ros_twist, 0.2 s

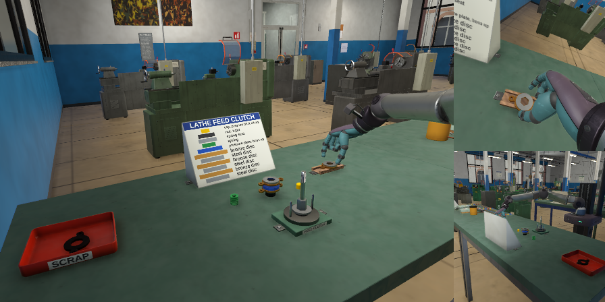R 664 -410 45, 9 31 -95, 98 -21 2, 38, tips 15 11 125, 15 83 126, 6 44 74, -10 40 66, -22 39 59. Base. Camera 73 385 395, 80 -50 -32, -54 -84 -3

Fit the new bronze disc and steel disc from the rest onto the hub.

twist: {linear: {x: 0.000, y: 0.007, z: -0.003}, angular: {x: 0.00, y: 0.00, z: 0.00}}
gripper: {position: 0.038}
thumb: {thumb_x: 0.000, thumb_y: 0.000, thumb_z: 0.000}
index: {index_x: 0.000, index_y: 0.000, index_z: 0.000}
middle: {middle_x: 0.000, middle_y: 0.000, middle_z: 0.000}
ring: {ring_x: 0.000, ring_y: 0.000, ring_z: 0.000}
little: {little_x: 0.000, little_y: 0.000, little_z: 0.000}
cmd_vel: {linear: {x: 0.000, y: 0.000}, angular: {z: 0.00}}
